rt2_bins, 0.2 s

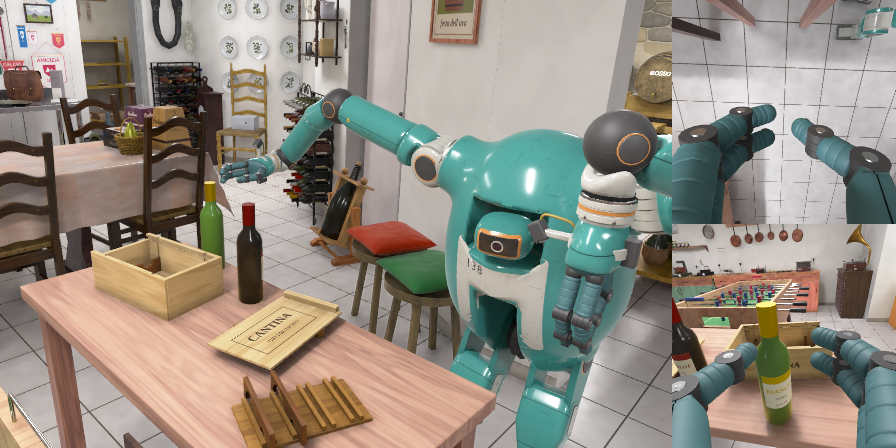R 253 -744 1065, 98 19 -7, 19 -98 -1, 45, tips 0 -31 145, 12 31 147, -12 30 147. L 468 281 1104, 0 0 -100, -100 1 0, 13, tips 0 15 145, 12 -15 146, -12 -15 146. Base. Camera 1105 472 1441, -68 -66 -33, -70 71 3

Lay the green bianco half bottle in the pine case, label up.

0 128 128 128 128 128 128 164 128 128 128 128 128 128 128 128 128 128 128 128 128 128 128 229 128 128 128 128 128 128 128 128 128 127 132 129
